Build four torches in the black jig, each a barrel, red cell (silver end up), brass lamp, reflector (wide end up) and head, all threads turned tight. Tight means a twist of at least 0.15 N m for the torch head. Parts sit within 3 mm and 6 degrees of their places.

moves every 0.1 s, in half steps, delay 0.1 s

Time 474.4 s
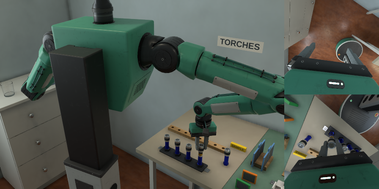C526 R560694496500600500400500492026e608596429 L401670640500600500589501455110e351644567

R499508498
R499510498
R499510498
R499510498
R499508498
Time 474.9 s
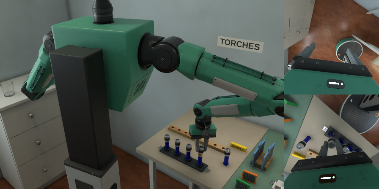C526 R560697496500600500400500492026e608598429 L401670640500600500589501455110e351644567

R499508498
R498508501
R498508501
R499506498
R499504498
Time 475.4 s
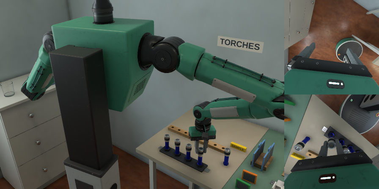C526 R560699496500600500400500492026e607599430 L401670640500600500589501455110e351644567

R499506498
R499506498
R499498498
hold
hold
hold
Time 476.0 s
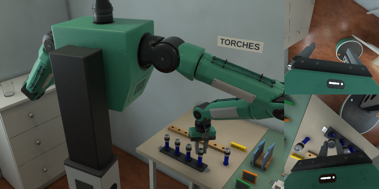C526 R560700496500600500400500492026e607600429 L401670640500600500589501455110e351644567

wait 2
R499500498500548500500
R499500498500598500500
R497500499500620500500
R497500499500622500500
R497500499500622500500
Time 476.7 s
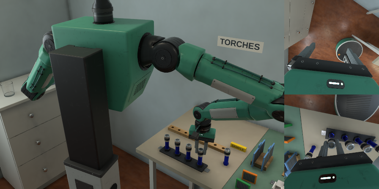C526 R560700496500600500416500555026e606602428 L401670640500600500589501455110e351644567

R497500499501622502500
R497500499501622502500
R497500499501622502500
R498500501500622500500e481522480
R498500501500622500500
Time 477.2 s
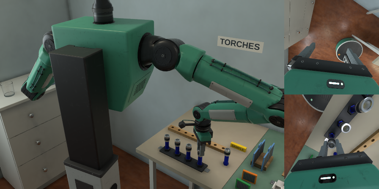C526 R560700496500600500511500599026e602605424 L401670640500600500589501455110e351644567

R498500501501622502500
R498500501501622502500
R498500501501622502500e466528471
R498500501502622499500
R498500501502622499500
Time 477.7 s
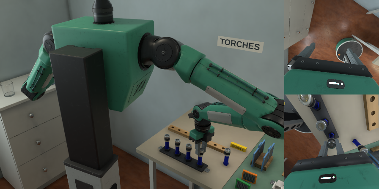C526 R560700496500600499594500535026e594612417 L401670640500600500589501455110e351644567

R498500501503622501500
R500500500501622502500
R500500500501622502500
R500500500502622499500e399570460
R498500501502620499500
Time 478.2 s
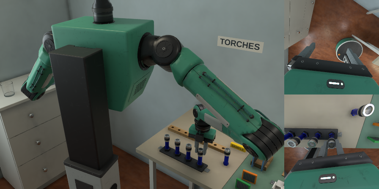C526 R560700496499600499574500433026e576625407 L401670640500600500589501455110e351644567

R498500501502622499500
R500500500502622499500
R500500500502622499500
R500500500501622502500e364566516
R500500500500622500500
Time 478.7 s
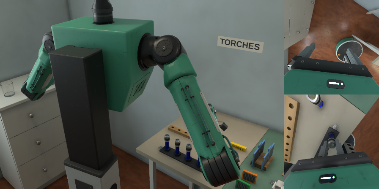C526 R560700496500600500473500404026e542644405 L401670640500600500589501455110e351644567

R498500501502620499500
R497500499502620499500e363554555
R499500498502620499500
R500500500500622500500e376542582
R498500501500614500500
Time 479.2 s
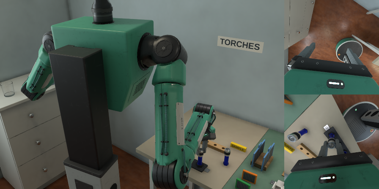C526 R560700496500600500402500480026e507657421 L401670640500600500589501455110e351644567

R498500501501572502500
R500500500501528502500
hold
R499500498
R499500498502490499510
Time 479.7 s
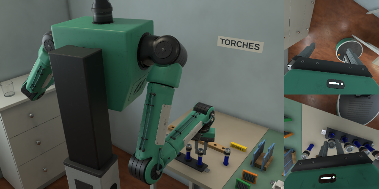C526 R560700496500600500403500524026e497660429 L401670640500600500589501455110e351644567

R500500500500448500508e552488454
R500500500500404500500
R503500497500380500500e628464412
R501500497501376502500
R501498497501376502500e642448434
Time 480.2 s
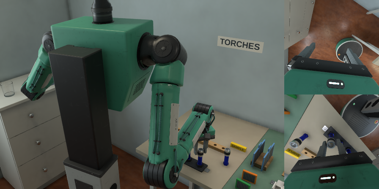C526 R559701496501600500406500467034e514655416 L401670640500600500589500455110e351644567

R500498500500376500500
R500498500502376499500e644434461
R499500498501376502500
R500500496501378502500
R501498497500378500500
